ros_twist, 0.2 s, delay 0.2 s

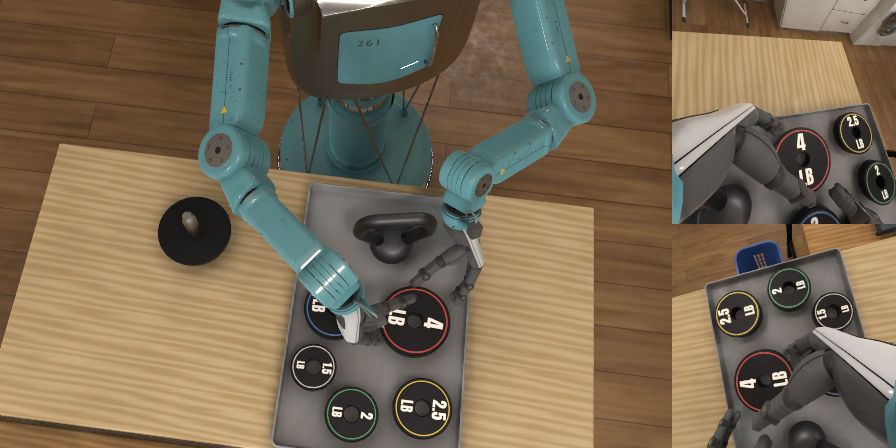R 665 -127 101, -3 80 -59, 34 -55 -76, 96, tips 15 -10 124, 21 102 125, 4 104 125. L 630 -34 96, 48 -70 -53, -24 -69 68, 96, tips 15 11 123, 22 -104 125, 4 -104 125. Base. Camera 906 -297 1313, -34 9 -94, 23 97 1

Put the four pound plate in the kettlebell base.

right_twist: {linear: {x: -0.003, y: 0.015, z: -0.042}, angular: {x: 0.00, y: 0.00, z: 0.00}}
right_gripper: {position: 0.096}
right_thumb: {thumb_x: 0.000, thumb_y: 0.000, thumb_z: 0.000}
right_index: {index_x: 0.000, index_y: 0.000, index_z: 0.000}
right_middle: {middle_x: 0.000, middle_y: 0.000, middle_z: 0.000}
left_twist: {linear: {x: 0.002, y: -0.013, z: -0.046}, angular: {x: 0.00, y: 0.00, z: 0.00}}
left_gripper: {position: 0.096}
left_thumb: {thumb_x: 0.000, thumb_y: 0.000, thumb_z: 0.000}
left_index: {index_x: 0.000, index_y: 0.000, index_z: 0.000}
left_middle: {middle_x: 0.000, middle_y: 0.000, middle_z: 0.000}
cmd_vel: {linear: {x: 0.000, y: 0.000}, angular: {z: 0.00}}
